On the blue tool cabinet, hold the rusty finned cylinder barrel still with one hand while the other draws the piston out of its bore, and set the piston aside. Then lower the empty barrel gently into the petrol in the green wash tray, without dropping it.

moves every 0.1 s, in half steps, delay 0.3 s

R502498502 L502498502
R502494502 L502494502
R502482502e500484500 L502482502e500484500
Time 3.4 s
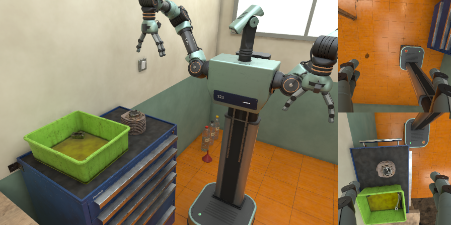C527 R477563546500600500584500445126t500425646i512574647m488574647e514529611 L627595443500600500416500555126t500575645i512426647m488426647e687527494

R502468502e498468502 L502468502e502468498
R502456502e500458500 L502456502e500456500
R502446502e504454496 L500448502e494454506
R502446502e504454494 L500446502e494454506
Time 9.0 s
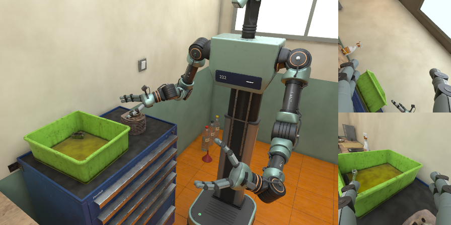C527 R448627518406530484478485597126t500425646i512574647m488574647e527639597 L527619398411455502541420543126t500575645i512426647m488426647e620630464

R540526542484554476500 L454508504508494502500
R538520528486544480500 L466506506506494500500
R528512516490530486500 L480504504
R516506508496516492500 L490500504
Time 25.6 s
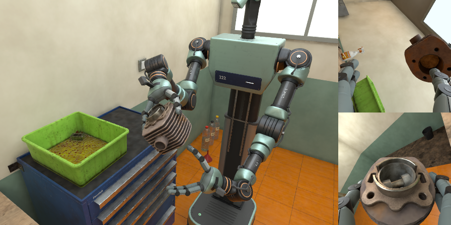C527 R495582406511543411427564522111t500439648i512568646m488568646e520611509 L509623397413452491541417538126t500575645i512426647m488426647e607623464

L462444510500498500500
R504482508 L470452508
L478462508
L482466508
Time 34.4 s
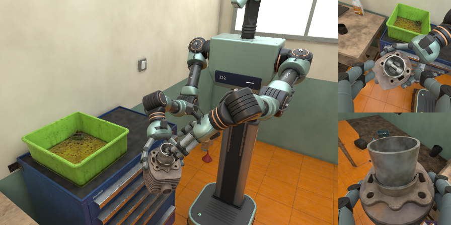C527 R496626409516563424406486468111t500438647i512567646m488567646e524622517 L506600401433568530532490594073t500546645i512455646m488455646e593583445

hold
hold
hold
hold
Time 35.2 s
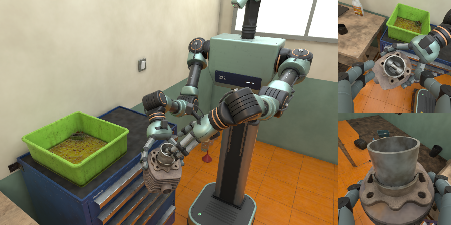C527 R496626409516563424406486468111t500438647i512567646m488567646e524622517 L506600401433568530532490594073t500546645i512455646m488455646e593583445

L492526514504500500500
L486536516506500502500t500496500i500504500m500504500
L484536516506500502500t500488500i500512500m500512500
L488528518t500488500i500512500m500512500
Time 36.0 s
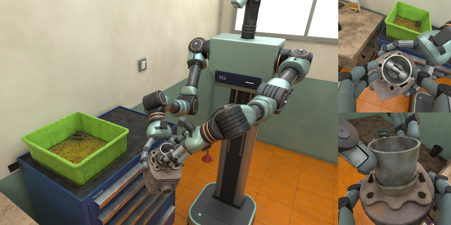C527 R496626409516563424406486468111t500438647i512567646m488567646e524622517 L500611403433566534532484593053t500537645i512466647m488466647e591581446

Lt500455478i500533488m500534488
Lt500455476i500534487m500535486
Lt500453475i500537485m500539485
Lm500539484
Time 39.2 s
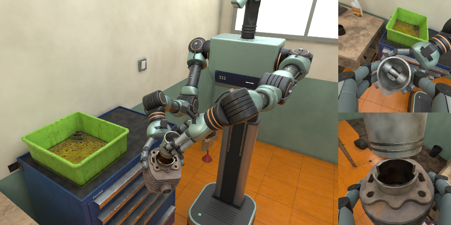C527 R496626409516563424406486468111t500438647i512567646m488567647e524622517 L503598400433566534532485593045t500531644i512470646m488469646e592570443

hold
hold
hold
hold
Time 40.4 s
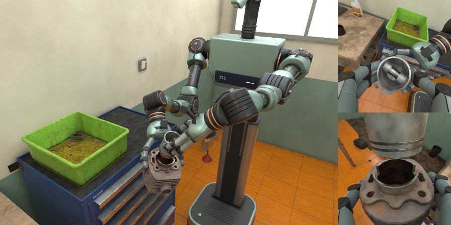C527 R496626409516563424407485468111t500438647i512567646m488567647e524622517 L503598400433566534532485593045t500531644i512470646m488469646e592570443

hold
hold
hold
Lt500454476i500538484m500540483
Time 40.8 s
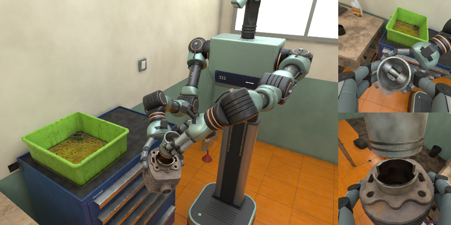C527 R496626409516563424407485468111t500438647i512567646m488567647e524622517 L503598400433566534532485593045t500531644i512470646m488469646e592570443

hold
hold
hold
hold
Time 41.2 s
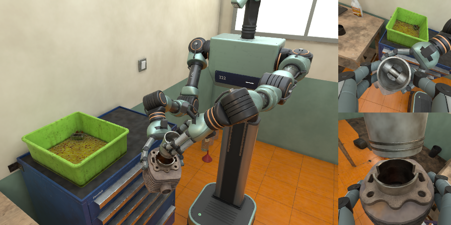C527 R496626409516563424407485468111t500438647i512567646m488567647e524622517 L503598400433566534532485593045t500531644i512470646m488469646e592570443

hold
hold
hold
hold
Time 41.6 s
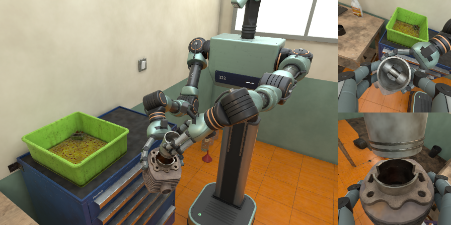C527 R496626409516563424407485468111t500438647i512567646m488567647e524622517 L503598400433566534532485593045t500531644i512470646m488469646e592570443

hold
hold
hold
hold
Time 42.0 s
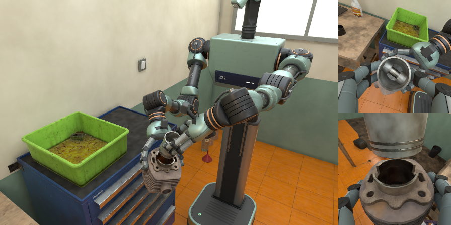C527 R496626409516563424407485468111t500438647i512567646m488567647e524622517 L503598400433566534532485593045t500531644i512470646m488469646e592570443

hold
hold
hold
hold
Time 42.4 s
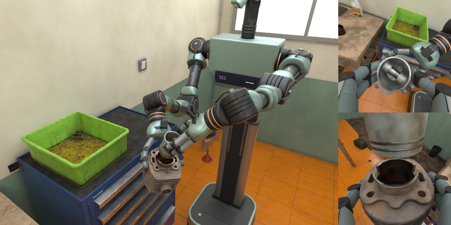C527 R496626409516563424407485468111t500438647i512567646m488567647e524622517 L503598400433566534532485593045t500531644i512470646m488469646e592570443

hold
hold
hold
hold
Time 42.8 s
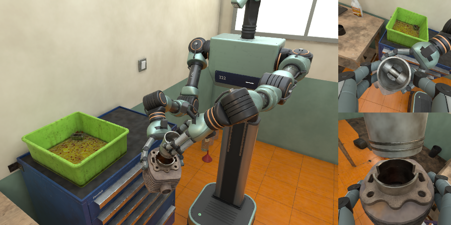C527 R496626409516563424407485468111t500438647i512567646m488567647e524622517 L503598400433566534532485593045t500531644i512470646m488469646e592570443

hold
hold
Lt500454477
hold
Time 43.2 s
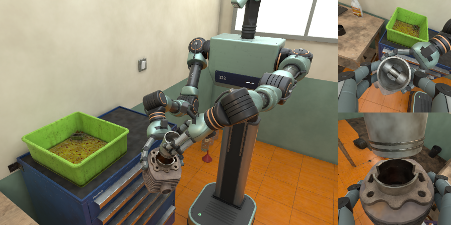C527 R496626409516563424407485468111t500438647i512567646m488567647e524622517 L503598400433566534532485593045t500531644i512470646m488469646e592570443

hold
hold
hold
hold
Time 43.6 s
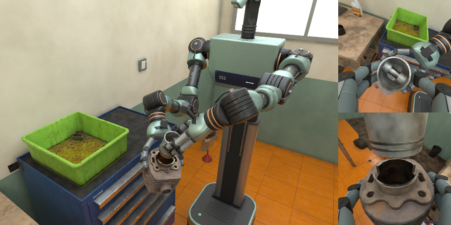C527 R496626409516563424407485468111t500438647i512567646m488567647e524622517 L503598400433566534532485593045t500531644i512470646m488469646e592570443

hold
hold
hold
hold
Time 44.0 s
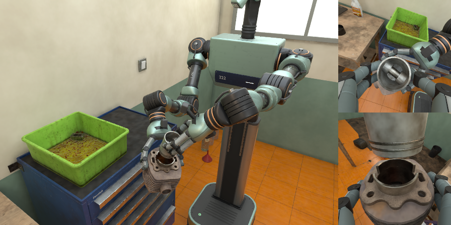C527 R496626409516563424407485468111t500438647i512567646m488567647e524622517 L503598400433566534532485593045t500531644i512470646m488469646e592570443

hold
hold
hold
hold
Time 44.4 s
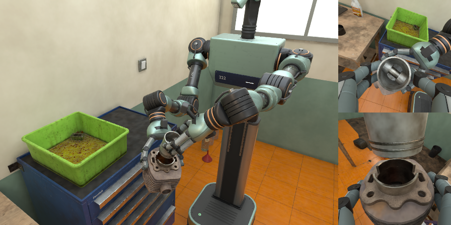C527 R496626409516563424407485468111t500438647i512567646m488567647e524622517 L503598400433566534532485593045t500531644i512470646m488469646e592570443

hold
hold
hold
hold
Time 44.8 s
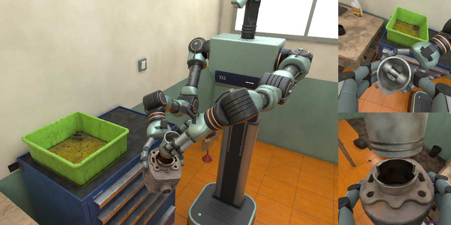C527 R496626409516563424407485468111t500438647i512567646m488567647e524622517 L503598400433566534532485593045t500531644i512470646m488469646e592570443

hold
hold
hold
hold
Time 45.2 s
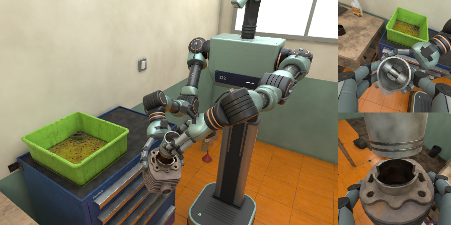C527 R496626409516563424407485468111t500438647i512567646m488567647e524622517 L503598400433566534532485593045t500531644i512470646m488469646e592570443

hold
hold
hold
hold
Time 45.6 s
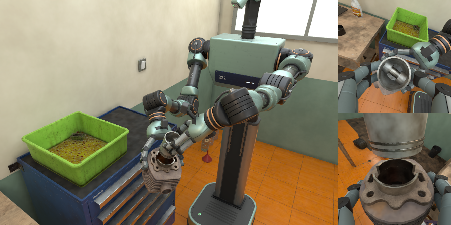C527 R496626409516563424407485468111t500438647i512567646m488567647e524622517 L503598400433566534532485593045t500531644i512470646m488469646e592570443

hold
hold
hold
hold
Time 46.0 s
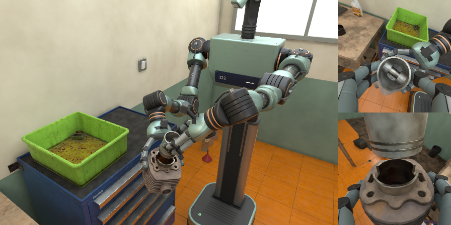C527 R496626409516563424407485468111t500438647i512567646m488567647e524622517 L503598400433566534532485593045t500531644i512470646m488469646e592570443

hold
hold
hold
hold
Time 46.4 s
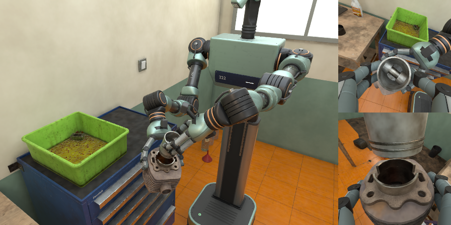C527 R496626409516563424407485468111t500438647i512567646m488567647e524622517 L503598400433566534532485593045t500531644i512470646m488469646e592570443

hold
hold
hold
hold
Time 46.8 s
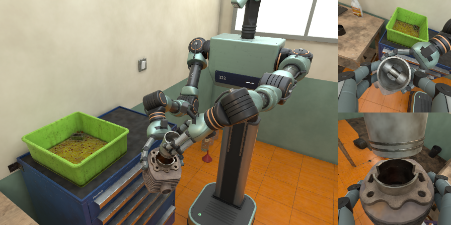C527 R496626409516563424407485468111t500438647i512567646m488567647e524622517 L503598400433566534532485593045t500531644i512470646m488469646e592570443

hold
L518492508506498500500
L528490506510494498500t500455478i500538483
L540490504516490496500
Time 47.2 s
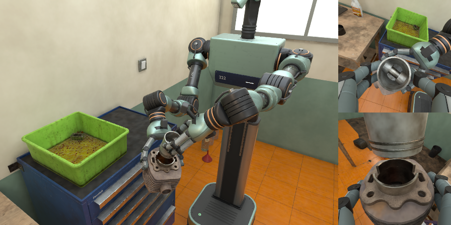C527 R496626409516563424407485468111t500438647i512567646m488567647e524622517 L503598400433566534532485593045t500531644i512470646m488469646e592570443

R504482508 L544494504520488496500
R498476522498504500500 L544494506522488494500
R492470540496512500500 L540498512522490494500
R479462566494524500500 L534500520524492494500
